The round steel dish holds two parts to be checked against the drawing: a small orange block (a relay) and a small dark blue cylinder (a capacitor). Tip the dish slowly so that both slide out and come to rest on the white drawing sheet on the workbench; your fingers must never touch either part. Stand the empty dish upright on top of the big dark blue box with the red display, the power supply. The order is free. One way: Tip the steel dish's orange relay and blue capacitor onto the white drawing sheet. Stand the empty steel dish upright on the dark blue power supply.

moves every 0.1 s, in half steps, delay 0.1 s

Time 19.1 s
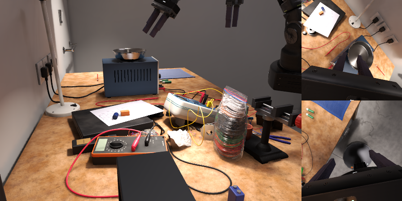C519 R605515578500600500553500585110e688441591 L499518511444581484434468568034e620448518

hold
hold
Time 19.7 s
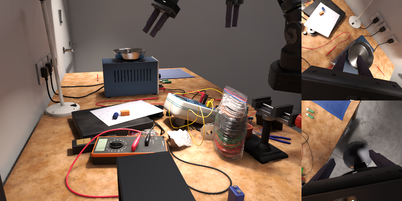C519 R604515578500600500553500585110e688441591 L498519511444581484434468568034e620448518

hold
hold
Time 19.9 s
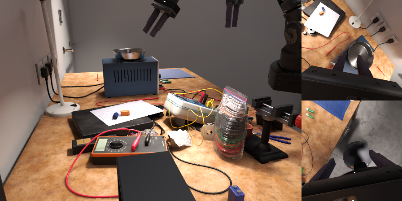C519 R604515578500600500553500585110e688441591 L498519511444581484434468568034e620448518

hold
hold
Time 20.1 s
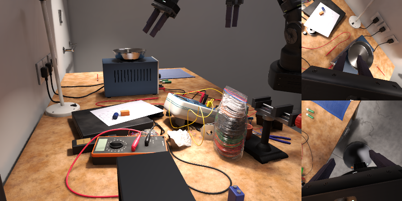C519 R604515578500600500553500585110e688441591 L498519511444581484434468568034e620448518

done
